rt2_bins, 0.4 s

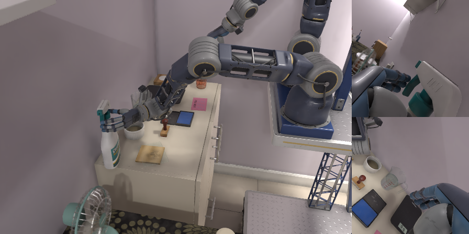R 551 -84 1139, 0 0 -100, 100 0 0, 81, tips 13 -10 103, 18 89 104, 3 90 105, -11 90 102. L 877 274 1013, 97 24 0, 24 -96 -11, 81, tips 13 11 103, 18 -90 104, 4 -90 105, -11 -90 102. Camera 445 1056 1580, 19 -81 -55, -98 -22 0

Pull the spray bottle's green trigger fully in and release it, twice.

0 128 128 128 128 128 128 0 128 128 128 128 128 128 128 128 128 128 128 128 104 128 128 128 128 128 0 128 128 128 128 128 128 128 128 128 128 128 128
